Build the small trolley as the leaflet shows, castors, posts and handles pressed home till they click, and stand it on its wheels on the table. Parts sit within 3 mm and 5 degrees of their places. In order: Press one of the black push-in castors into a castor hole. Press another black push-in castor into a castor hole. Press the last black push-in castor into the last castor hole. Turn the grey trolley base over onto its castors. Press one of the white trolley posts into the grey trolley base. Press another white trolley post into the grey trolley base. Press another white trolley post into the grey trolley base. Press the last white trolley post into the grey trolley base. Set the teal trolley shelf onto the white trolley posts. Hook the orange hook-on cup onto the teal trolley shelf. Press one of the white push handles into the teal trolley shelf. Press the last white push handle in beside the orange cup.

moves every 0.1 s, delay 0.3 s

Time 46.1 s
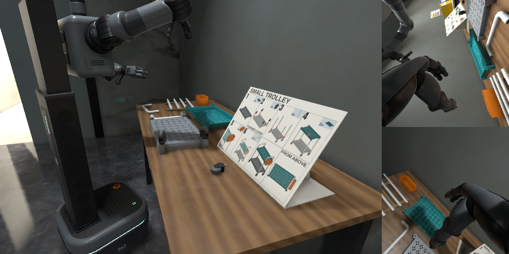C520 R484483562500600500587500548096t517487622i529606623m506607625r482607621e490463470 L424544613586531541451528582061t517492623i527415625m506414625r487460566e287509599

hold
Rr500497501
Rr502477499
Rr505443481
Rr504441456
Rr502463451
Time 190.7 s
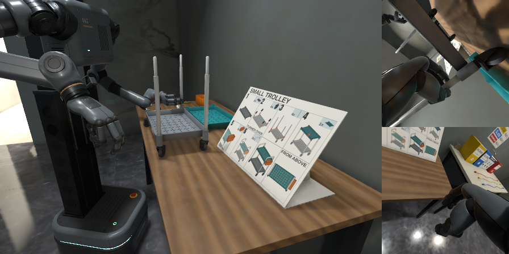C520 R446561374500600500591500458050t517513623i527580625m506580625r487540566e335495386 L489569542600494500500501600010t513465623i525439624m506438624r486457557e359537573

L499504501
L499501501
L499499501
L499496501t507468484
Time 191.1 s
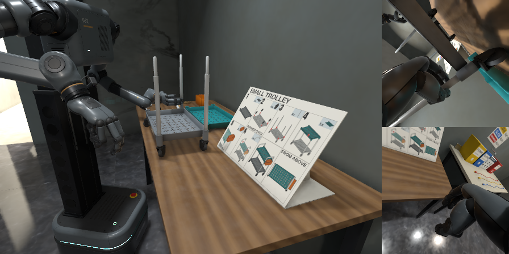C520 R446561374500600500591500458050t517513623i527580625m506580625r487540566e335495386 L489569542600495500500501600010t513464622i525438624m506438624r486457557e359537573

L499494501
hold
L500497500
hold
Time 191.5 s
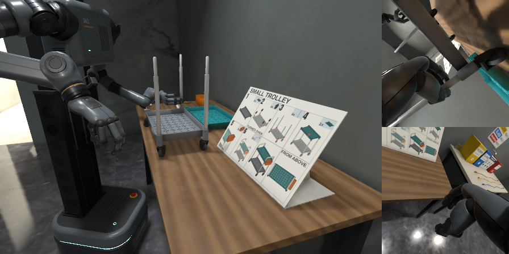C520 R447561374500600500591500458050t517513623i527580625m506580625r487540566e335495386 L489568542600496500500500600010t514464622i525438624m506438624r486457557e358537574

hold
L500503500
L500506500t505475490i499514495m500513495
Lt501491498i500505499m500505499
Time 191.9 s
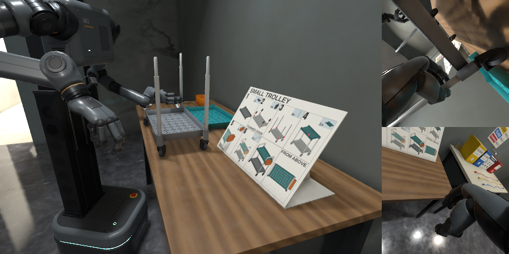C520 R447561374500600500591500458050t517513623i527580625m506580625r487540566e335495386 L488567542600496500500500600010t514464622i525438624m506438624r486457557e357536575

Lt500501500i500499500m500499500
Li500499500
Lt500501499i500498499m500498499
Lt500501500i500498500m500498500
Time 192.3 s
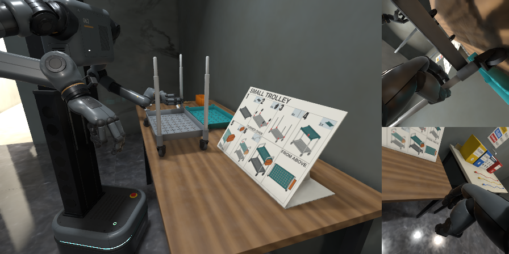C520 R447561374500600500591500458050t517513623i527580625m506580625r487540566e335495386 L489569542600496500500500600012t514466623i525438625m506437625r486457557e358537574

Lt500507500i501495500m500494500r500501501
L499501500t502510500i501494500m500493500r500501505
Lt502508500i500496500m500496500r500501505
Lt502504501r500501505
L498500500t501503501i500498500m500499500r500501505
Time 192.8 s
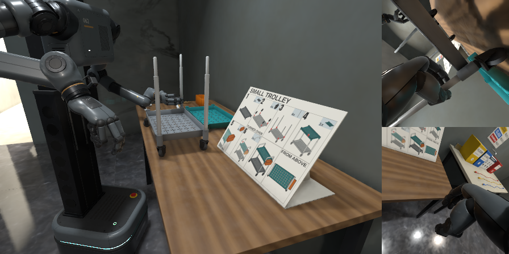C520 R447561374500600500591500458050t517513623i527580625m506580625r487540566e335495386 L489569542600496500500500600019t514469623i525434625m506433624r486457557e358537574

L487500500r500501504
L474500500t501502500i500497500m500498500
L466500501499499500500r500500501
L467500504498498501500i500499500r500500501
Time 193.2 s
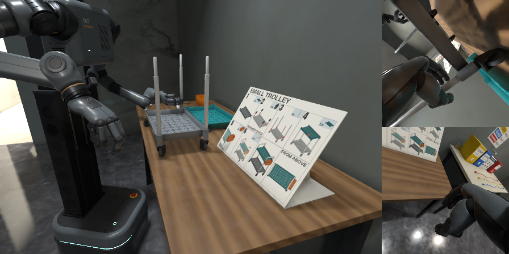C520 R447561374500600500591500458050t517513623i527580625m506580625r487540566e335495386 L488569542600496500500500600031t516477623i526430625m506429624r487459564e358536574

L479501513494495504500e482487497
L493501521489492506500e490491503
L500502525487490508500e494494501
L501502525487490508500e494496496
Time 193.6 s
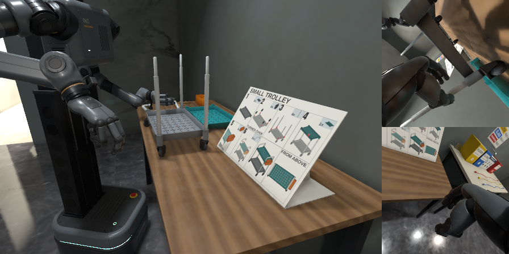C520 R447561374500600500591500458050t517513623i527580625m506580625r487540566e335495386 L475569543600497502498502600035t517479623i526427625m506427624r487460566e347530571

L500502525488489508500e494496498
L500501524488489508500e495495502
L500501524487490508500e496495500
L500501525488490508500e496497497
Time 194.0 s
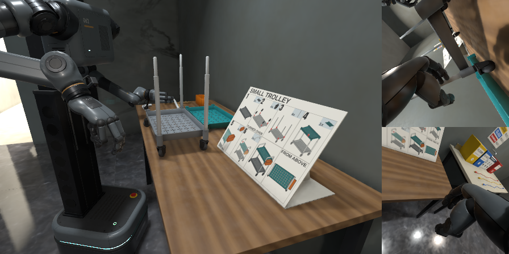C520 R447561374500600500591500458050t517513623i527580625m506580625r487540566e335495386 L474570554599510514484519597036t517479623i526427625m506427624r487460567e344527571

L501501525488489508500e496498496
L501501525487489508500
L501501525487489508500
L501501525488490508500
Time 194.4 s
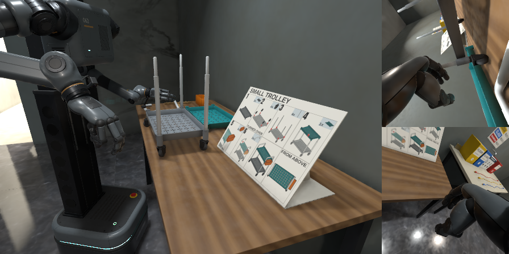C520 R447561374500600500591500458050t517513623i527580625m506580625r487540566e335495386 L473572565593525525467533589036t517479623i526427625m506427624r487460567e342525571

L501501525488490508500
L501501526488489508500
L501501526488489508500
L501501526487490508500
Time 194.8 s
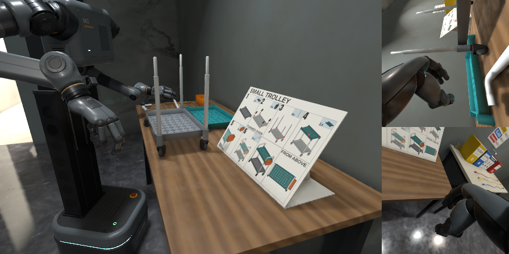C520 R447561374500600500591500458050t517513623i527580625m506580625r487540566e335495386 L474573576585542532450544574036t517479623i526427625m506427624r487460567e341525571

L501501526487490508500
L501501526488489508500
L501501526488489508500
L501501526488490508500
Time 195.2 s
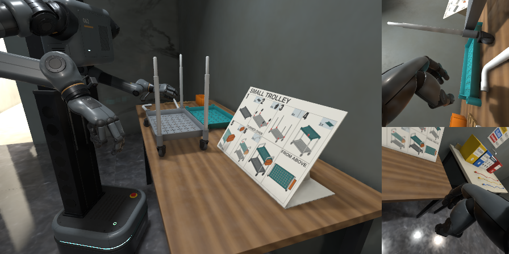C520 R447561374500600500591500458050t517513623i527580625m506580625r487540566e335495386 L474574585575557535436549559036t517479623i526427625m506427624r487460567e341524572

L502501526488490508500
L502501527488489508500
L501502527488490508500
L501502527487490508500
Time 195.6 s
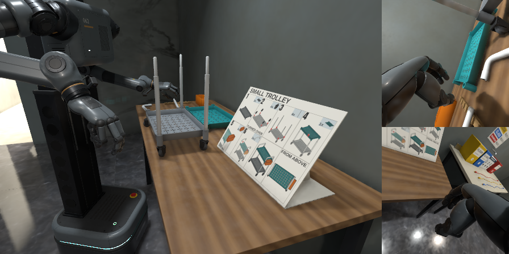C520 R447561374500600500591500458050t517513623i527580625m506580625r487540566e335495386 L474575598560573532421549536036t517479623i526427625m506427624r487460567e342525576

L502501528487489508500
L502501528488489508500
L501502527488490508500
L501502527488490508500
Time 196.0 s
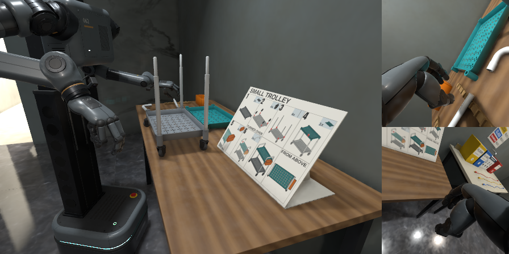C520 R447561374500600500591500458050t517513623i527580625m506580625r487540566e335495386 L474577609546586524411544514036t517479623i526427625m506427624r487460567e346524583

L501502527488490508500
L501502526488490508500
L501501516493494505500
hold
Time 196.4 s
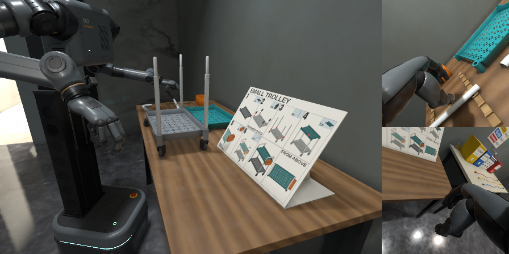C520 R447561374500600500591500458050t517513623i527580625m506580625r487540566e335495386 L474578621532594513406533493036t517479623i526427625m506427624r487460567e351523591

hold
L500499500500500500500
hold
hold
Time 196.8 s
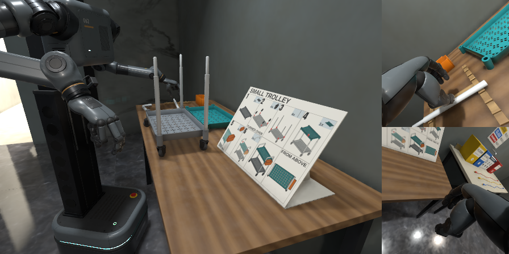C520 R447561374500600500591500458050t517513623i527580625m506580625r487540566e335495386 L474579628524597505405524481036t517479623i526427625m506427624r487460567e354521597

L503520495
L506537491
L507538491
L504531494
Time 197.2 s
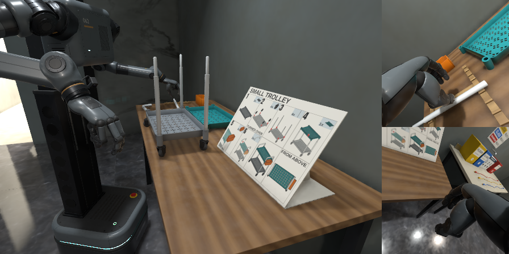C520 R447561374500600500591500458050t517513623i527580625m506580625r487540566e335495386 L474578628524597505405524481036t517479623i526427625m506427624r487460567e354520598

L501523497
L500516499t500497500i500503500m500502500
L500510500t500495500i500505500m500504500
L500506500m500504500
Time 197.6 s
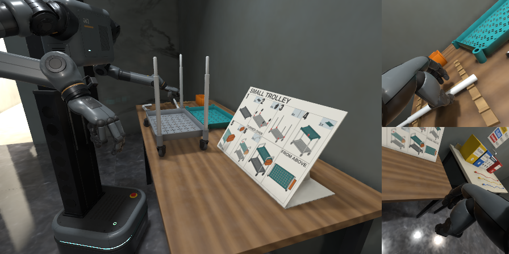C520 R447561374500600500591500458050t517513623i527580625m506580625r487540566e335495386 L477593625524597505405524481036t517479623i526427625m506427624r487460567e359528593

Lt500496500i500505500m500504500
Lt500496500i500505500m500504500
Lt500496500i500505500m500504500
Lt500496500i500505500m500504500
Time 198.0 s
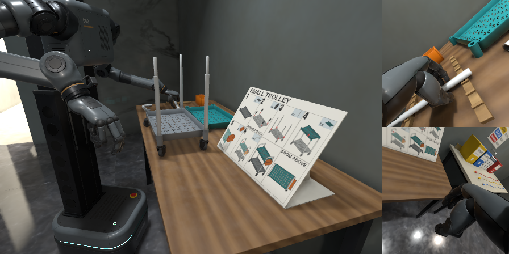C520 R447561374500600500591500458050t517513623i527580625m506580625r487540566e335495386 L477598624524597505405524481029t517476623i526431625m506430624r487460567e361530592

Lt500496500i500505500m500504500
Lt500496500i500505500m500504500
Lt500501500i500501500m500504500
Lt500499500i500502500m500499500
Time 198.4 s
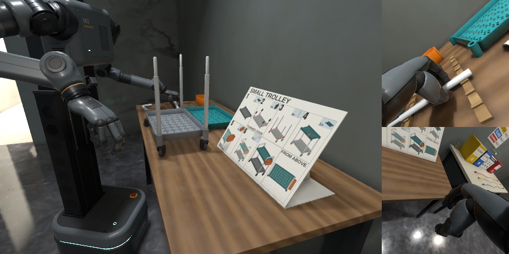C520 R447561374500600500591500458050t517513623i527580625m506580625r487540566e335495386 L477598624524597505405524481018t517471623i525437625m506435624r487460567e361530592

Lt501485495i499508497m500505497r500500499
Lt503471489i499515494m500511494r500500497
Lt505464483i498519492m500516492
L500499500t505466484r500500497
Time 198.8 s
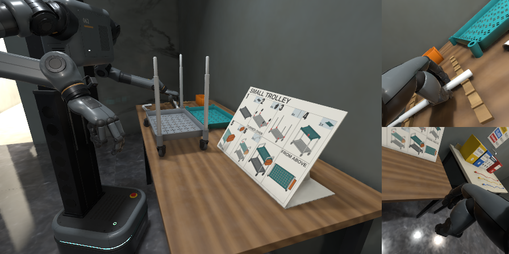C520 R447561374500600500591500458050t517513623i527580625m506580625r487540566e335495386 L477598624524597505405524481015t517470624i525439625m506438624r487460567e361530592

L500492500r500500497
L500484500i498519492r500500497
L500476500m500516493r500500497
L500471500
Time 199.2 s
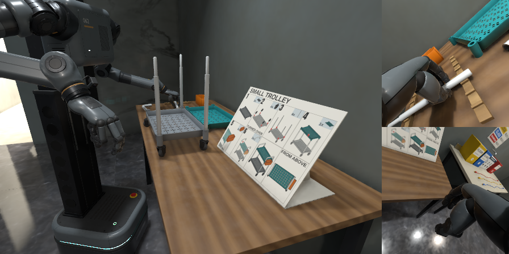C520 R447561374500600500591500458050t517513623i527580625m506580625r487540566e335495386 L477598624524597505405524481010t516467623i525440625m506439623r487460564e361530591

L501468500r500499497
L501471500e494494502
L501482500e497498500
L500494500r500499498e499499500
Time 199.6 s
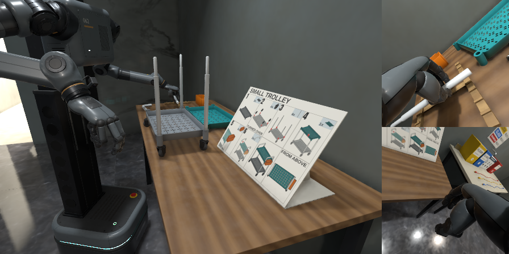C520 R447561374500600500591500458050t517513623i527580625m506580625r487540566e335495386 L477587624524597505405524481010t516466623i525440625m506439624r487459560e358527593

L500499500e499499501
hold
hold
L496497491502505495500
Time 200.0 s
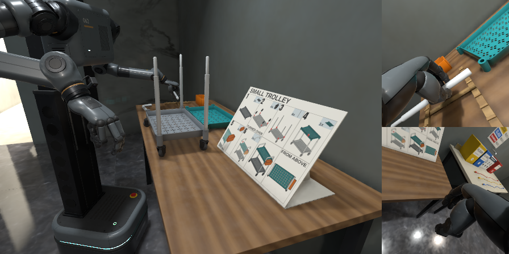C520 R447561374500600500591500458050t517513623i527580625m506580625r487540566e335495386 L477581624524597505405524481010t516466623i525440625m506439624r487458557e356525594

L492495482504511489500
L490494478504514487500
L491494478504514488500
L491494479504514488500
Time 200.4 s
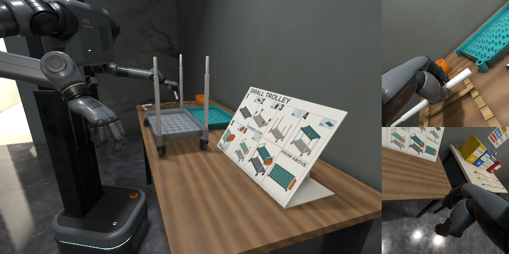C520 R447561374500600500591500458050t517513623i527580625m506580625r487540566e335495386 L476580622529596505405529487010t516466623i525440625m506439624r486458556e355524594

L492495478504514487500
L491495478504514487500
L491495479504514488500
L491495479504514488500
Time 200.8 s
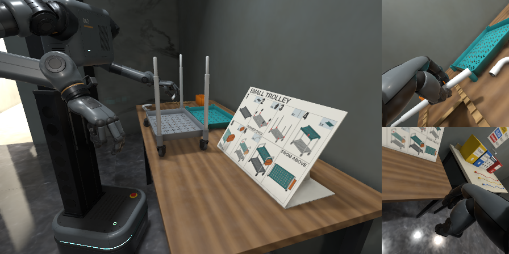C520 R447561374500600500591500458050t517513623i527580625m506580625r487540566e335495386 L472577612547588504412547508010t516466623i525440625m506439624r486458556e347513598

L492495479504514488500
L492495479504514488500
L491495479504514487500
L491495479503514487500
